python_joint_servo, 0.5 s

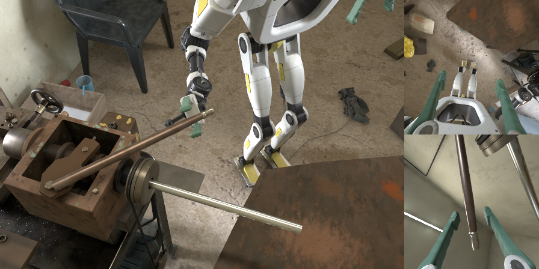R joints -11 11 30 118 19 28 137, 384 -623 1201, 71 -35 61, 67 7 -74, 62. L joints 163 3 -97 104 -69 51 -162, 355 -17 1349, 0 0 -100, 0 -100 0, 124. Torso joints 531. Camera 1009 -881 2025, -55 26 -80, 44 90 -1
right.servo_j([-0.188, 0.197, 0.519, 2.052, 0.332, 0.484, 2.384])
right.gripper.move(0.062)
left.servo_j([2.842, 0.044, -1.687, 1.813, -1.209, 0.882, -2.830])
left.gripper.move(0.124)
torso.move(0.531)

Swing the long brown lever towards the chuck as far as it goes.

right.servo_j([-0.170, 0.209, 0.520, 2.056, 0.329, 0.457, 2.378])
right.gripper.move(0.022)
left.servo_j([2.842, 0.044, -1.687, 1.812, -1.209, 0.883, -2.831])
